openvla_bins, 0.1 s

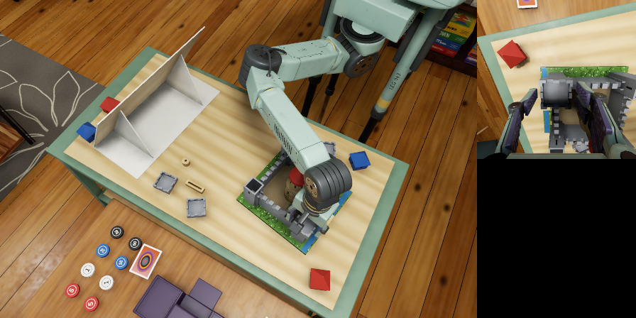R 170 158 883, 0 48 88, -75 -58 32, 67. Base. Camera 985, 0 -48 -88

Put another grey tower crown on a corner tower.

126 122 117 128 127 126 143 128 128 128
